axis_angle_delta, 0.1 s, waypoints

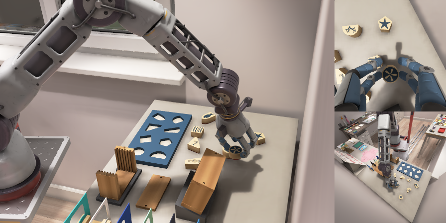R 934 187 68, 21 27 -94, 77 -63 -1, 33, tips 18 -24 146, 18 25 146, -18 27 147, -18 -27 147. Base. Camera 847 -755 785, -11 84 -53, 99 9 -6

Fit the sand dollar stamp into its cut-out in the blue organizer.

position: -6.3 1.0 1.0; rotation: 0.45 0.04 0.89 4.3; gripper: 3.3; thumb: 0.0 0.0 0.0; index: 0.0 0.0 0.0; middle: 0.0 -0.3 0.0; ring: 0.0 0.3 0.0
base: 0.0 0.0 0.0
